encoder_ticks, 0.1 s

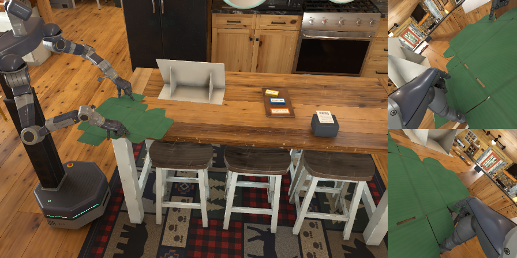R joints 57 32 -66 94 35 -62 -6, 548 -207 8, 12 5 -99, 93 34 13, 71, tips 15 -12 123, 15 106 124, 6 43 75, -10 40 66, -22 39 60. L joints 67 55 -102 108 31 -51 32, 489 163 16, 13 -4 -99, -93 34 -14, 70, tips 15 10 122, 15 -106 124, 6 -44 74, -10 -40 67, -21 -39 60. Torso joints 657. Base. Camera 1146 -1553 1170, -10 78 -62, 99 11 -2
2696,2414,1300,3119,2447,1346,1977,71,15,-12,123,15,106,124,6,43,75,-10,40,66,-22,39,60,2814,2675,887,3281,2403,1468,2412,70,15,10,122,15,-106,124,6,-44,74,-10,-40,67,-21,-39,60,657,0,0,2048

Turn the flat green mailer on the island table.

2611,2461,1324,3052,2444,1379,2022,71,16,-11,124,15,106,124,6,43,75,-10,40,66,-21,39,60,2884,2657,829,3327,2366,1475,2416,71,17,11,122,15,-106,124,6,-44,75,-10,-41,67,-21,-39,59,657,0,0,2048
